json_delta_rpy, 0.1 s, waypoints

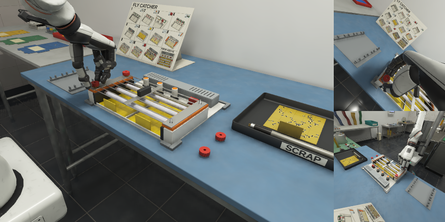R 457 163 86, -1 -2 -100, 97 24 -2, 35, tips 21 38 176, 34 94 178, 9 95 178, -14 57 94, -30 56 85. Base. Camera 77 -471 380, 66 55 -50, 65 -76 1

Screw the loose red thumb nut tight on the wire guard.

{"arm": {"position": {"x": 1.1, "y": 0.0, "z": 0.9}, "rotation": {"roll": 0.5, "pitch": -0.4, "yaw": 6.2}, "grip": 0.25, "thumb": {"thumb_x": 0.1, "thumb_y": -0.2, "thumb_z": 0.0}, "index": {"index_x": 0.0, "index_y": -0.5, "index_z": 0.0}, "middle": {"middle_x": 0.8, "middle_y": 0.3, "middle_z": -0.9}, "little": {"little_x": 0.3, "little_y": 0.1, "little_z": -0.7}}, "base": {"forward": -0.1, "left": 0.1, "turn_left": 0.0}}
